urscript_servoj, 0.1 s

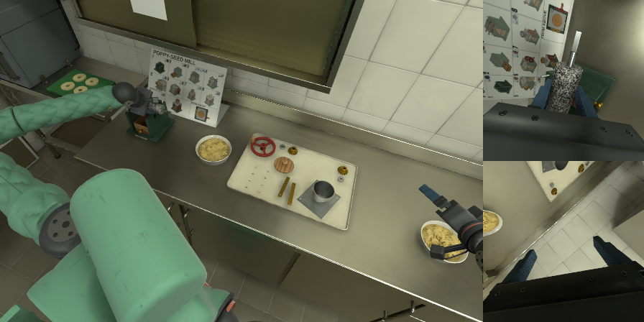R joints 100 100 -78 130 -88 48 -134, 603 -491 415, 80 34 -50, -6 87 49, 110. L joints 96 94 -98 123 -118 59 -44, 659 592 182, 62 9 -78, -77 -12 -63, 43. Torso joints 667. Base. Camera 35 -197 999, 55 28 -79, 51 -86 5
servoj([1.7449, 1.7484, -1.3670, 2.2728, -1.5276, 0.8359, -2.3437]) # right
rq_move(0) # right
servoj([1.6800, 1.6357, -1.7164, 2.1472, -2.0624, 1.0250, -0.7713]) # left
rq_move(155) # left
set_torso([0.667])
set_base([0.000, 0.000, 0.0000])

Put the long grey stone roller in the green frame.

servoj([1.7466, 1.7459, -1.3640, 2.2705, -1.5255, 0.8408, -2.3431]) # right
servoj([1.6846, 1.6927, -1.7409, 2.1010, -2.0573, 0.9402, -0.8568]) # left
rq_move(178) # left
set_torso([0.664])
set_base([0.000, 0.000, -0.0003])
